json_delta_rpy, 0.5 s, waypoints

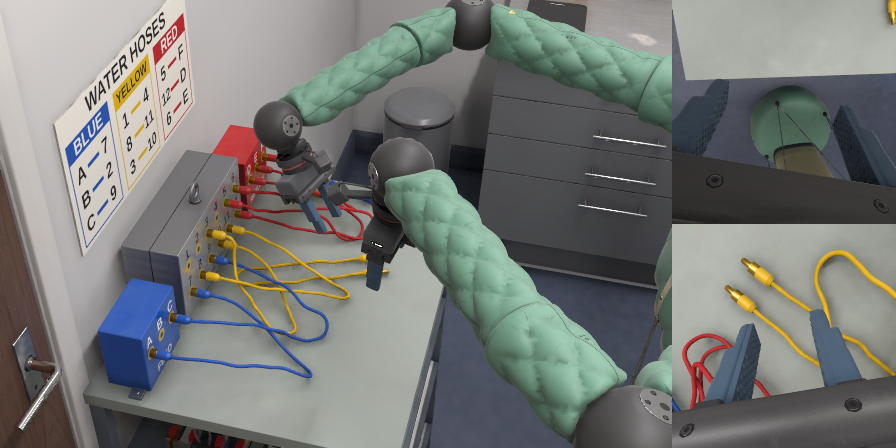R 787 -38 137, -46 9 -89, 38 92 -11, 39. L 636 243 301, 9 -20 -97, -26 -95 17, 81. Base. Camera 501 1300 1238, 15 -76 -63, -98 -20 1

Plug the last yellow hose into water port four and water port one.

{"right": {"position": {"x": -35.8, "y": -22.4, "z": -41.6}, "rotation": {"roll": -1.6, "pitch": 0.7, "yaw": 34.3}}, "left": {"position": {"x": -0.5, "y": -0.2, "z": 0.3}}, "base": {"forward": 0.2, "left": 0.0, "turn_left": 0.0}}
